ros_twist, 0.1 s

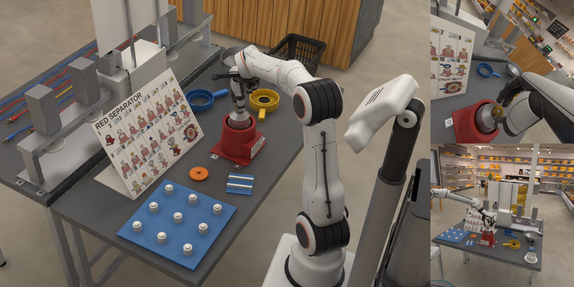R 475 -498 975, -3 -4 -100, 46 -89 2, 34, tips 21 39 177, 34 94 178, 9 94 178, -14 57 94, -30 56 84. Base. Camera -19 950 2086, 29 -71 -65, -93 -38 0

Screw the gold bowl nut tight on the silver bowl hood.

twist: {linear: {x: 0.000, y: 0.000, z: 0.000}, angular: {x: 0.03, y: -0.02, z: 0.78}}
gripper: {position: 0.034}
thumb: {thumb_x: 0.000, thumb_y: 0.000, thumb_z: 0.000}
index: {index_x: 0.000, index_y: 0.000, index_z: 0.000}
middle: {middle_x: 0.000, middle_y: 0.000, middle_z: 0.000}
ring: {ring_x: 0.000, ring_y: 0.000, ring_z: 0.000}
little: {little_x: 0.000, little_y: 0.000, little_z: 0.000}
cmd_vel: {linear: {x: 0.000, y: 0.000}, angular: {z: 0.00}}
